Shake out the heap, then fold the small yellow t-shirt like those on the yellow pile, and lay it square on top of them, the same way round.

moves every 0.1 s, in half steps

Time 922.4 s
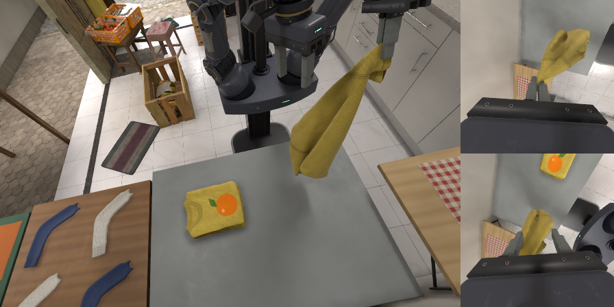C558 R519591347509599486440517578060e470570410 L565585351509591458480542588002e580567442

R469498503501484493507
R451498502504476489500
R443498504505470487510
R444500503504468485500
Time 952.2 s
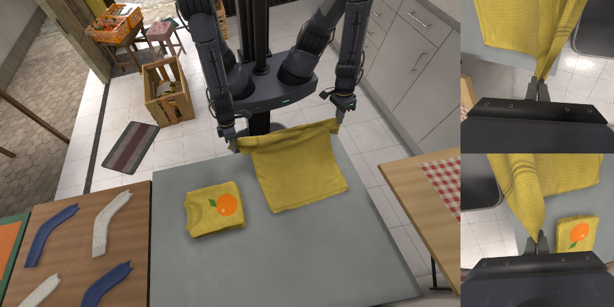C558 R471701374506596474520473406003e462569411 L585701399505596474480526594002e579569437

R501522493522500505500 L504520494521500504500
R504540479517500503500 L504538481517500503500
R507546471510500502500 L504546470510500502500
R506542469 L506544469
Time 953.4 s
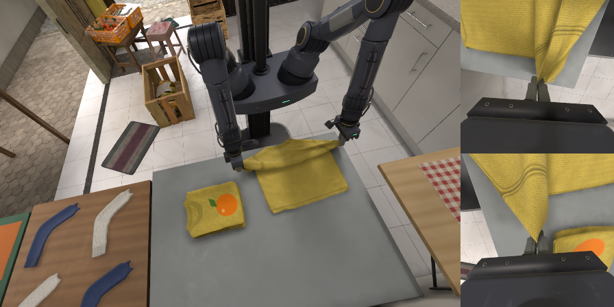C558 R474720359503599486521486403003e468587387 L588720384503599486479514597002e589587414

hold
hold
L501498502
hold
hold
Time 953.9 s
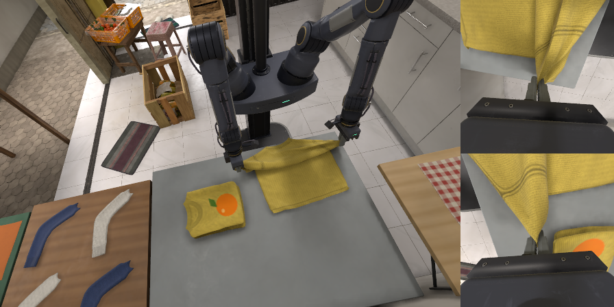C558 R474720358503599486521486403003e468587387 L589720383503599486479514597002e589587414

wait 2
R498506505 L498504505
R498512510 L496510511
R497518517 L494518516
R498522521 L496524519
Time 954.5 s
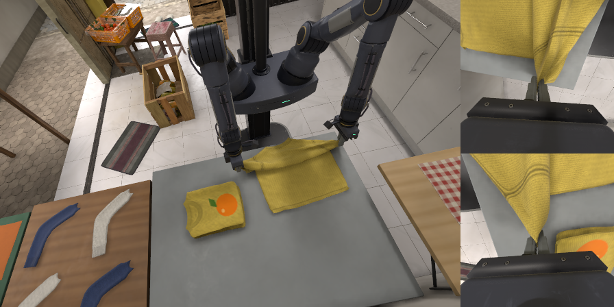C558 R474723360503599486521486403003e468588386 L588722385503599486479514597002e588588412

R497526523 L495528522
R498526521 L494526520
R497522519 L495520518
R498514514 L495514513
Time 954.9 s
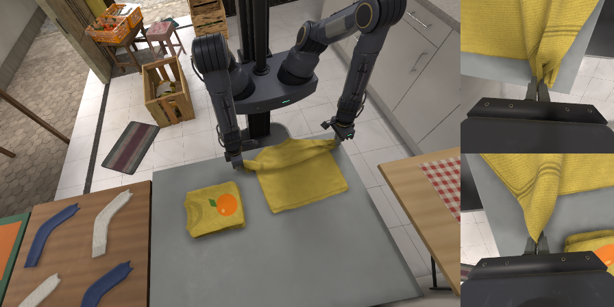C558 R474728364503599486521486403003e469592383 L587728388503599486479514597002e583592407

hold
R499502503
L499500503
hold
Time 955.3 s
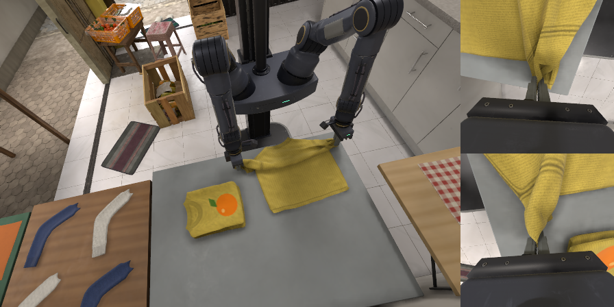C558 R473729365503599486521486403003e470593382 L587729389503599486479514597002e581593406

hold
R501498502500500500533 L501500502500500500533
hold
hold
hold
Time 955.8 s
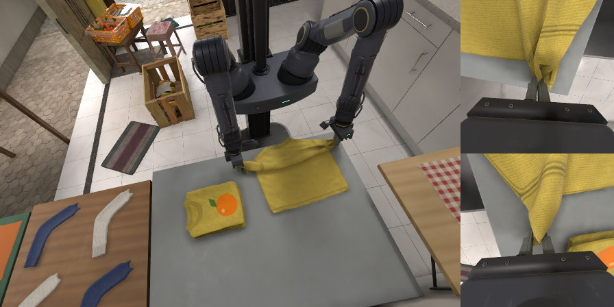C558 R473729365503599486521486403024e470593382 L587729389503599486479514597002e581593406

hold
hold
hold
hold
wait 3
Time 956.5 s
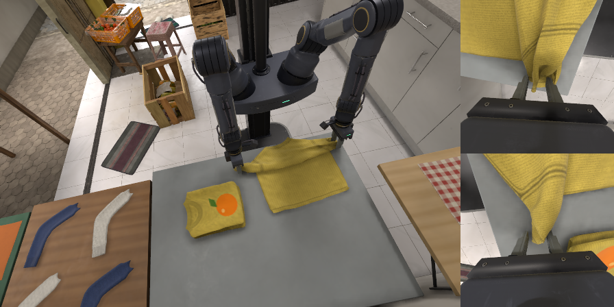C558 R473729365503599486521486403036e470593382 L587729389503599486479514597035e581593406

R498496501500500500503 L501494502500500500503
R496480500 L503478501
R493458499500500500508 L505460502500500500509
R492440497 L509442500
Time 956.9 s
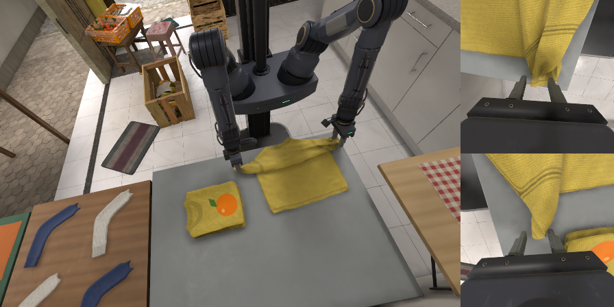C558 R473723364503599486521486403044e468589385 L588724389503599486479514597044e584589410

R492432492500502500500 L512432497500496500500
R499442487499514498500 L509440490499484503500
R506458484500528496500 L502458486500472504500
R514468476502536495500 L500468476500466504500
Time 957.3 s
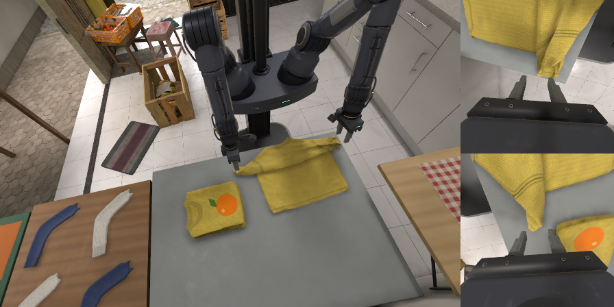C558 R473713361503599486508486401044e465581393 L589713387503599487466514593044e591582422

R517470470502538495500e526488515 L498472470498464505500
R522474466502538495500e534494511 L497474464498462505500
R528476464500538496500e534498507 L498476461498462505500
R530480458500538496500e534504502 L496478456498462505500
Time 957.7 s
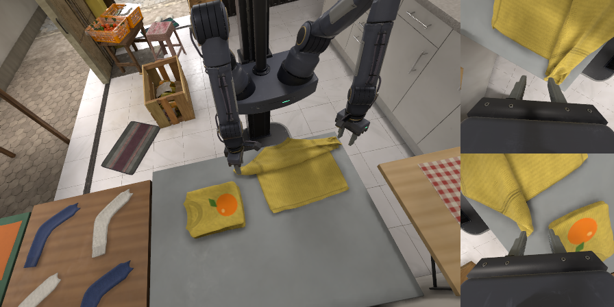C558 R478707354503599486481487403044e471579396 L589707379503599486442513580044e590580424

R531482458500538496500e537506499 L497482453498462505500
R532486455502538495500e539512494 L497486453500462504500
R532488455502536495500e538514492 L496488456500462504500
R531492456499536494500e539518489 L495492454498462505500
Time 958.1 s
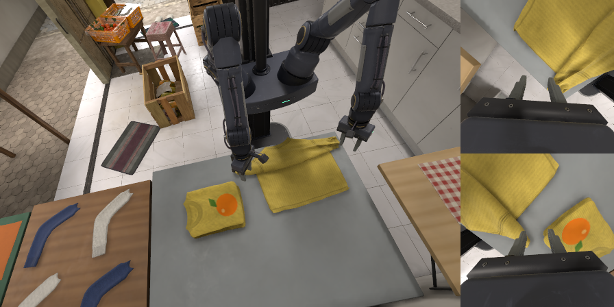C558 R485705344503599487455490411044e479581395 L588705369503599487422511561044e587581421

R530496458499536494500e536520488 L496496456498464505500
R530498458499538494500e536522486 L496498456496464506500
R530500458499538494500 L496500456496462506500
R528500459499538494500 L496498456496462506500
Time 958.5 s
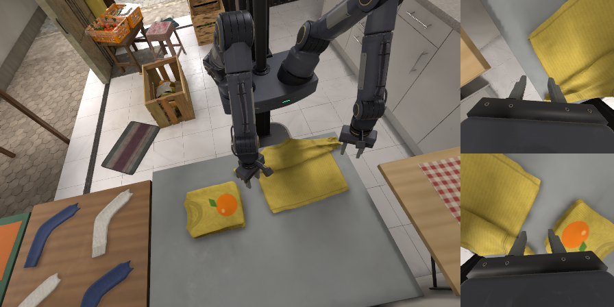C558 R491705335504599486432492427044e486585393 L587705359503599485408508538044e584584416

R529500457499538494500 L493500455498462505500
R531500456499536494500 L493502455498464505500
R531502456499536494500 L492502453496464506500
R532504455499538494500 L493502450495462504500
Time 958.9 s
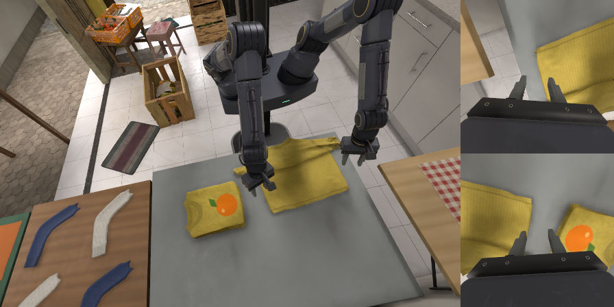C558 R497705325504599485415495448044e493591390 L586705349503599484401504512044e581587411

R532506455499538494500 L493506450495462504500
R532508453499538494500 L491508451496464506500
R530510454499536494500 L492510453498464505500
R526510460498530495500 L493508459497470503500
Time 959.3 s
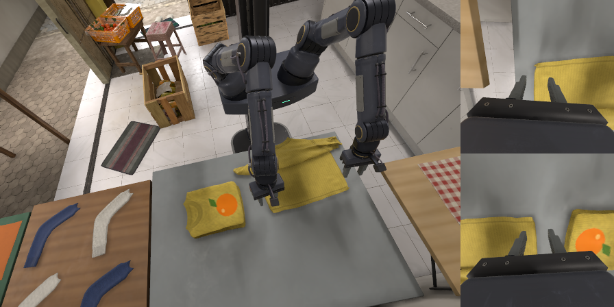C558 R504708315504599484404499472044e499599387 L584708339504599484401501486044e576593404

R518508472498520496500 L493508470497478503500
R510504487499510498500
R503500497 L499500498
L499498503500500500500
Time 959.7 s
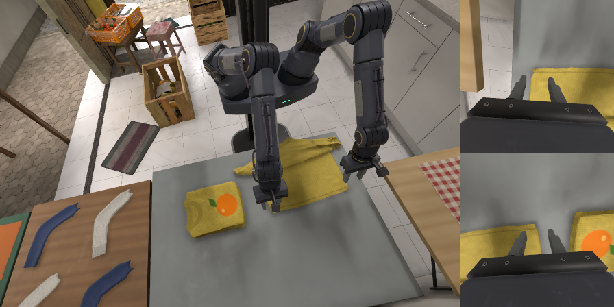C558 R506709312504599483402500479044e502603385 L584708336503598483402500479044e574595402

hold
R499502503 L498502501
R502516505 L501516502
R506532508 L502532505
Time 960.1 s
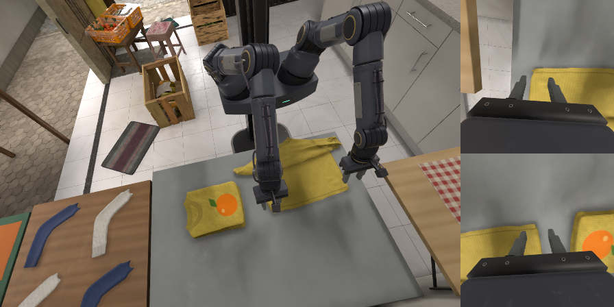C558 R506711313504599483402500478044e502604385 L584711336503598483402500479044e574596401

R510552509 L501552508
R513564510e518544486 L500564509
R510564509 L500562509
R508552508 L501552506
